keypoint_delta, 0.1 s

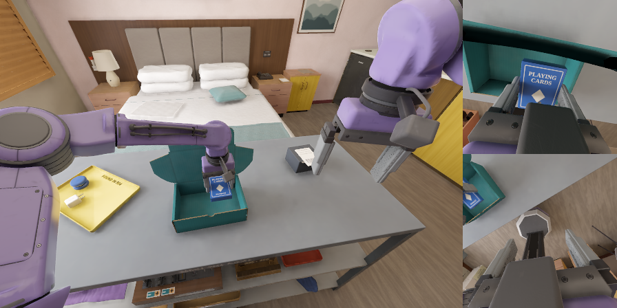R 210 226 228, 0 100 0, 98 0 -18, 94. L -41 473 397, 0 100 0, 98 0 19, 70. Base. Camera 1421, 0 64 77, 100 0 0

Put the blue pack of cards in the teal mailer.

R500500500 L500504500496500499504500501 B500500500
